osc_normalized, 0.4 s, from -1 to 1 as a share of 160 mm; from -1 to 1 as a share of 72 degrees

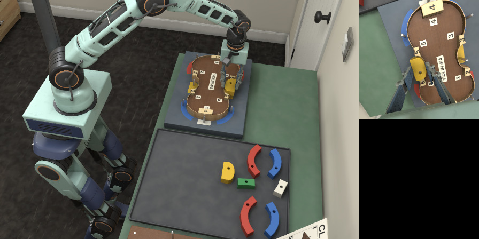R 543 290 93, 0 0 -100, -100 0 0, 40. Base. Camera 578 -859 1150, -14 65 -75, 98 20 0

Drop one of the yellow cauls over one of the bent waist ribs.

[0.000, 0.000, -0.040, 0.000, 0.000, 0.000, 0.57, 0.000, 0.000, 0.000]
